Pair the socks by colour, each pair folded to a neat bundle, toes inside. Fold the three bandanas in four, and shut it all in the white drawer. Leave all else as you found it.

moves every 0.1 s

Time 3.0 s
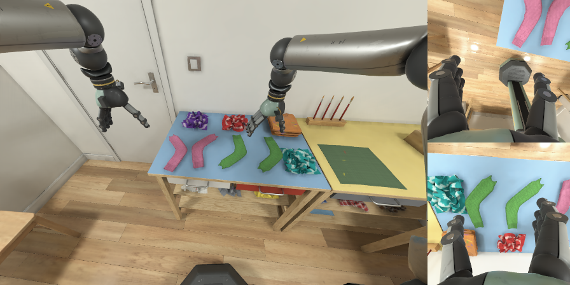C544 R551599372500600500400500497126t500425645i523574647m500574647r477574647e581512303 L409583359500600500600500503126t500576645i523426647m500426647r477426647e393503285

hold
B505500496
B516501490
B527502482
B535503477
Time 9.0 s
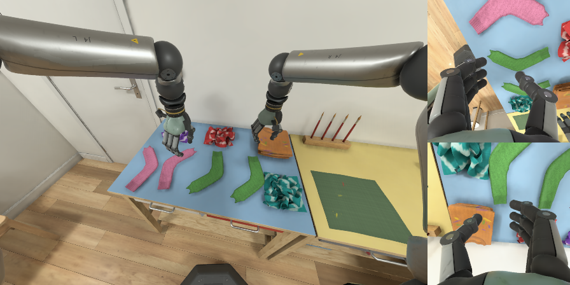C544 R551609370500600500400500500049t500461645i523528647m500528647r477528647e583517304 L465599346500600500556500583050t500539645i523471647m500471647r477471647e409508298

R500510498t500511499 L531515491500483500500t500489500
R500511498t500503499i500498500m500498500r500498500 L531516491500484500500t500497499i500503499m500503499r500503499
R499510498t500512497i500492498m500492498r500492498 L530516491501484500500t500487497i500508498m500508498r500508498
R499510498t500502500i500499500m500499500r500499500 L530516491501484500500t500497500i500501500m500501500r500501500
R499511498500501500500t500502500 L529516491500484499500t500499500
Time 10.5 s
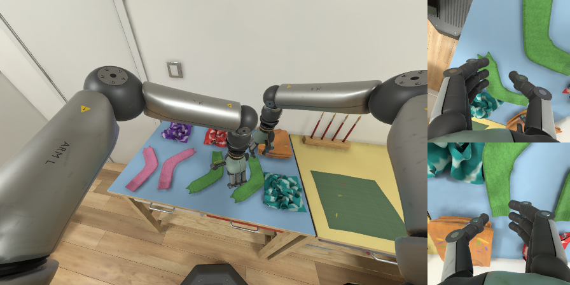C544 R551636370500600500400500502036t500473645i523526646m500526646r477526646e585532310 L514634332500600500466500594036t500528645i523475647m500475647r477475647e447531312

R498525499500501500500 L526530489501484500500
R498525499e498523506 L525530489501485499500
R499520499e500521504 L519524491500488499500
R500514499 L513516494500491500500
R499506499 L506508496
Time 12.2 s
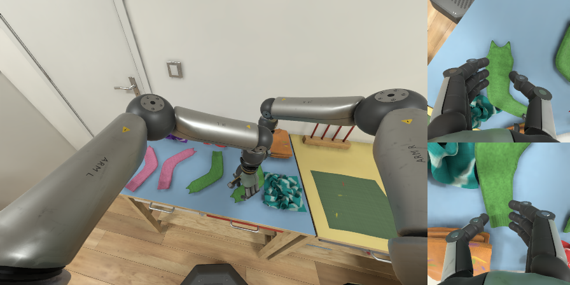C544 R550647370500600500400500503036t500473645i523526646m500526646r477526646e585542312 L525647328500600500445500584036t500528645i523475647m500475647r477475647e460544312

R498507499 L499507499500499500500
R498509499 L499509499
R499511499501500500500 L499511499
R499512500 L499512499501500499500
R498511499 L499510499
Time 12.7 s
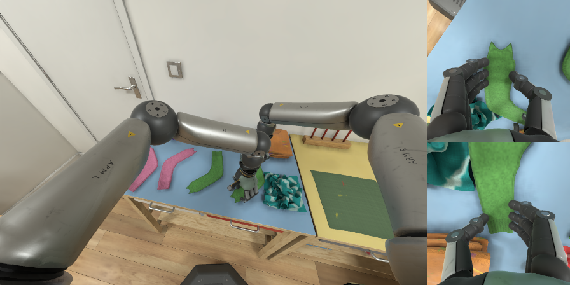C544 R550653370500600500400500503036t500473645i523526646m500526646r477526646e584545313 L525653328500600500445500583036t500528645i523475647m500475647r477475647e460548312

R498508499 L499508500
R499505499 L499505499
R499504499 L499503498
R499503499 L499503499i500499500m500499500r500499500
hold
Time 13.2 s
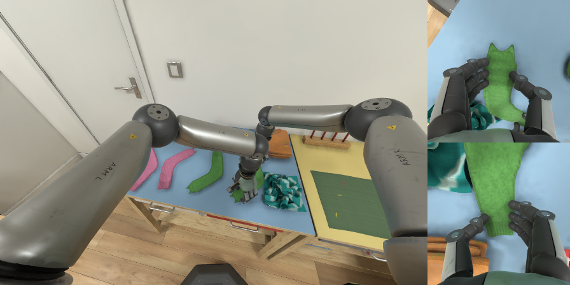C544 R550655370500600501400500503036t500472645i523525646m500525646r477526646e584547314 L526655329500600501445500583035t500528645i523475646m500475646r477475646e461550313

R499502499i500501501m500501501 L499502499
Rr500501501 Lr500498500
Li500498500
L499501499m500498500
R500501499m500502501 Lm500498501
Ri500502501 Lr500499501
Li500499501
hold
Rr500501500
hold
Rt500503500i500496500m500496500r500496500 Lt500497500i500503500m500503500r500503500
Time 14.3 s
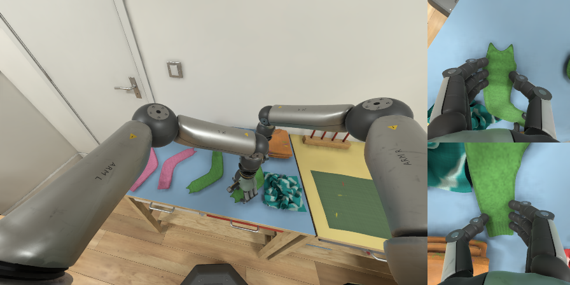C544 R550655370499600500400499503035t500473645i523526647m500526647r477526647e584547313 L525655329500600500445500583036t500528645i523474647m500474647r477474647e461550313

R499502499t500505500i500495500m500495500r500495500 Lt500495500i500505500m500505500r500505500
Ri500494500m500495500r500495500 Li500505500m500505500r500505500
Rt500505500i500495500m500495500r500495500 Lt500495500i500505500m500505500r500505500
Rt500504500i500495500m500495500r500495500 Lt500495500i500505500m500505500r500505500
Rt500504500i500495500m500495500r500495500 Lt500495500i500505500m500505500r500505500
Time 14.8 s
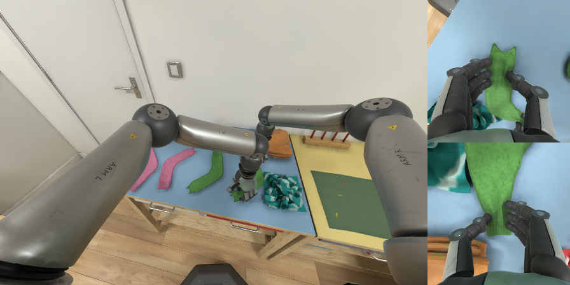C544 R549655370499600501400499503022t500479645i523518647m500518647r477518647e584547313 L526655328500600500445500583022t500521645i523481647m500481646r477481646e461550313

Rt500504500i500495500m500495500r500495500 Lt500495500i500505500m500505500r500505500
R500501498t500504500i500495500m500495500r500495500 Lt500496500i500505500m500505500r500505500
Rt500504500i500495500m500495500r500495500 Lt500496500i500505500m500504500r500505500
Rt500504500i500495500m500495500r500495500 Lt500496500i500505500m500504500r500504500
R500502499t500504500i500495500m500495500r500495500 Lt500496500i500505500m500504500r500504500
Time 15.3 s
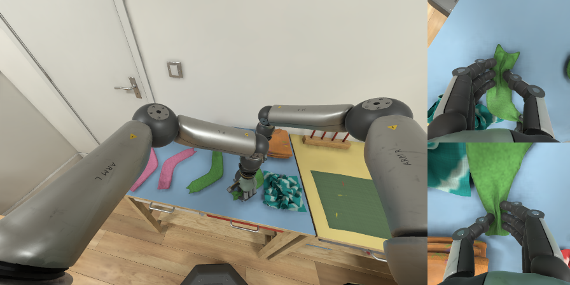C544 R549655370500600501400500503010t500484645i523511646m500511646r477511646e584547313 L526655328500600501445500583010t500516645i523488646m500488646r477488646e461550313

Rt500504500i500495500m500495500r500495500 L499502499t500496500i500505500m500504500r500504500
Rt500504500i500495500m500496500r500495500 Lt500496500i500505500m500504500r500504500
Rt500504500i500495500m500495500r500495500 Lt500496500i500505500m500504500r500504500
Rt500504500i500495500m500495500r500495500 Lt500496500i500505500m500504500r500504500
Rt500505500i500495500m500495500r500495500 Lt500496500i500505500m500504500r500504500
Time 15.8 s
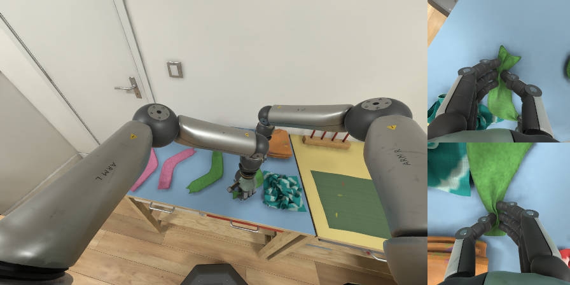C544 R549655370500600501400500503002t500487645i523504647m500507647r477504647e584547314 L526655329500600501445500583002t500511645i523495646m500492647r477494646e461550313

Rt500501500i500495500m500497500r500495500 L499501498t500495500i500505500m500505500r500504500
R501502498t500513494i500494497m500492496r500494497 Lt500500499i500504500m500505500r500504500
Rt500524487i500488494m500485493r500489494 Lt500500499m500503499r500505500
Rt500532480i500485491m500481490r500485491 Lt500492497i500503499m500505498r500502499
Rr500489494 L498502499t500480490i500508495m500510495r500507495
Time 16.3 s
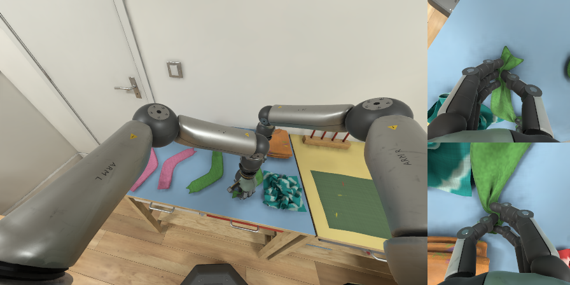C544 R550655370500600501400500503000t500491644i523493642m500508647r477491640e584547313 L526655328500600501445500583001t500512645i523500646m500493647r477498646e461550313

R499501499 Lt500470483i500514492m500516492r500512493
Rt500528482i500495497r500499500 Lt500468480i500513492m500518491r500513493
L499501498t500470481i500508495r500509495
R499502498 L499501498i500503498r500505497
Li500501500
R499501498
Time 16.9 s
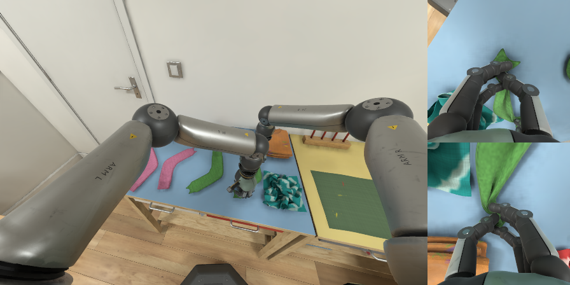C544 R550655370500600501400500503000t500492644i523493641m500509647r477488639e584547313 L525655329500600501445500583000t500506644i523513638m500489647r477508640e461550313

L499502498
hold
R500502499 Lt500475483
Lm500524490
hold
L499501498
hold
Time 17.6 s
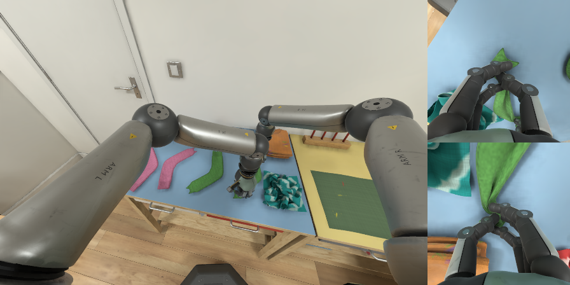C544 R550655370500600501400500503000t500493644i523493642m500509647r477488639e584547313 L526655329500600501445500583000t500502642i523513639m500487648r477509640e461550313

L499502498
R500501499
Lt500478485
hold
hold
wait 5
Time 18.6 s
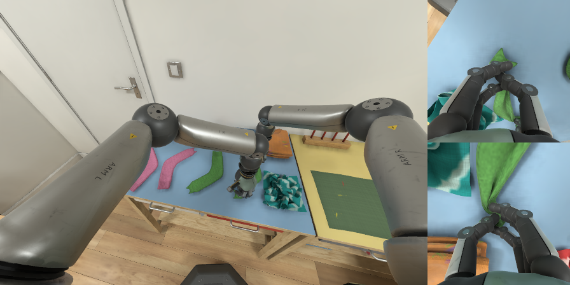C544 R550655370500600501400500503000t500493644i523493642m500509647r477488639e584547313 L526655329501600501445500583000t500502642i523513639m500487648r477509640e461550313

R499494499 L498495497
R498486499 L496487497
R495478500i500494497 L493479499
R492474500500500499500m500476490 L491476499499500501500t500482487m500527488
R489479500 L487481500t500483488
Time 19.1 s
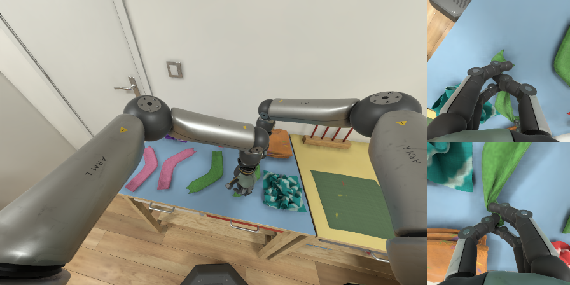C544 R548647370500600500400500503000t500494643i523492642m500510647r477488639e584543312 L523647328500600500444500583000t500498639i523513639m500485649r477509640e457545313

R486487502r500499500 L484487502
R481492503 L479491503500500500500
R476493504 L475493504
R471494504r500499499 L471495504
R469495505 L468496505
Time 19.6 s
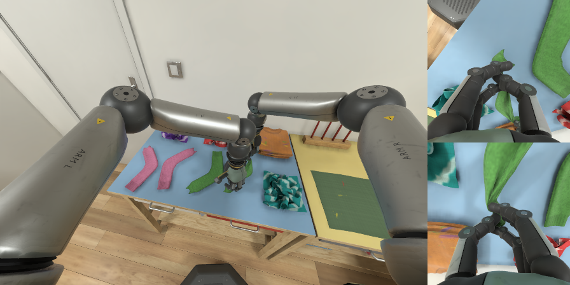C544 R537642372500600500400500503000t500494643i523492642m500511648r477487639e575541315 L512642330500600500445500583000t500498639i523513639m500485649r477509640e446541314

R469497505e468501508 L467496505e473492501
R470497505500500500500 L469497505e474492500
R471498504 L471498505e475496500
R473499504 L472500504
R473500504 L472500504500500500500
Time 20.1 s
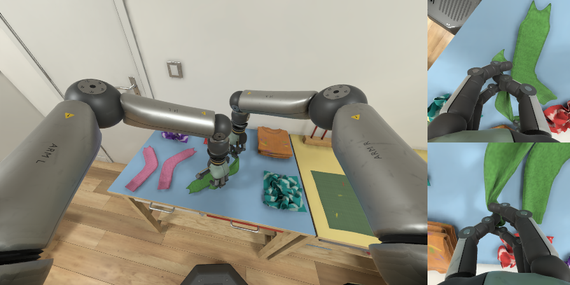C544 R520641376500600500400500503000t500494643i523492642m500511648r477487638e560542318 L495641334500600500445500583000t500498639i523513639m500485649r477509640e431538315

R474501504 L473501504
R473502504 L473501505
R473502504 L472501505
R474502504 L472502504
R475503504 L474503504
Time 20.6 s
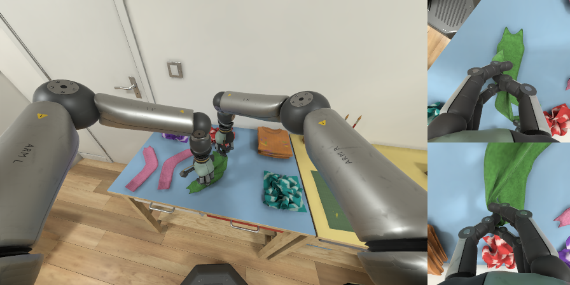C544 R506643378500600500400500503000t500494643i523492642m500511648r477487638e544546319 L481642337500600500445500583000t500498639i523513639m500485649r477509640e419538313

R480503503 L479503503
R487502501 L486503501
R494501500 L493501500
hold
hold
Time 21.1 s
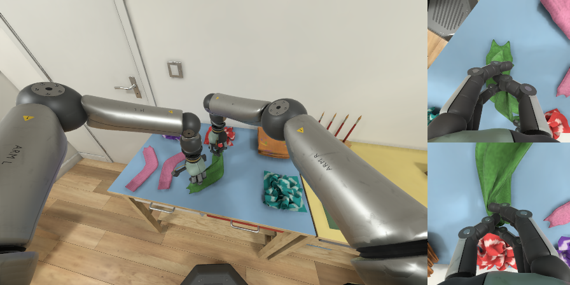C544 R499644380500600500400500503000t500494643i523492642m500511648r477487638e535549317 L474644338500600500445500583000t500498639i523513639m500485649r477509640e413538312

hold
hold
hold
R503501498 L502502499
R504504497 L503504499
R505507497 L504507499
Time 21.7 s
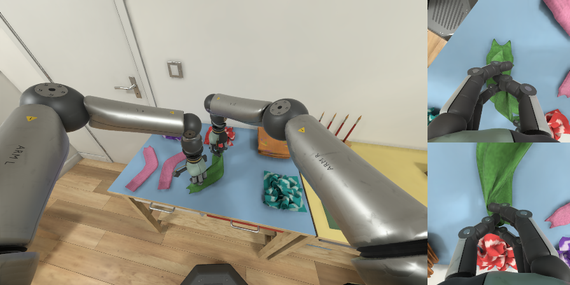C544 R500645380500600500400500503000t500494643i523492642m500511648r477487638e537550318 L474645338500600500445500583000t500498639i523513639m500485649r477509640e414539312

R505508497 L504509499
R504510497 L503510499
R502510497 L502509500
R500509498 L500509500
R498508499 L498509500e501504501
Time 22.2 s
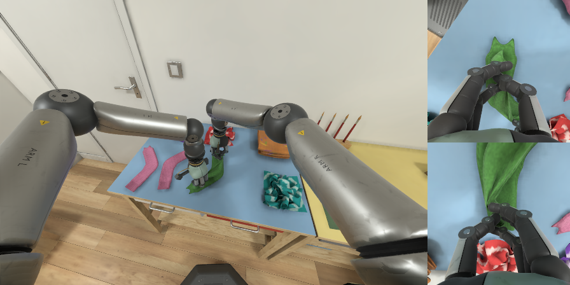C544 R501650379500600500400500503000t500494643i523492642m500511648r477487638e537553318 L475650338500600499445500583000t500498639i523513639m500485649r477509640e416543313

R497507498 L497507500e499501500
R498505498 L497505500
R499502498
hold
hold
hold
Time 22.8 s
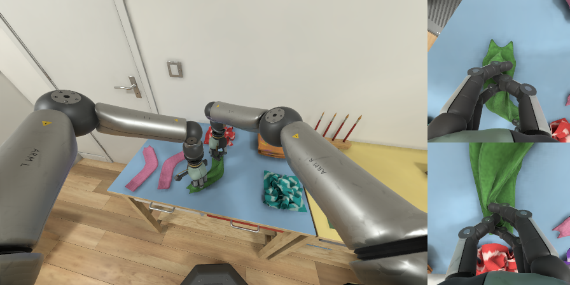C544 R500652379500600500400500503000t500494643i523492642m500511648r477487638e535555318 L474652339500600500445500583000t500498639i523513639m500485649r477509640e416543313

hold
R502499498
hold
R502499498
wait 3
Rt500521486i500498498m500479491r500504502 Lt500487491i500497502m500524490r500499500
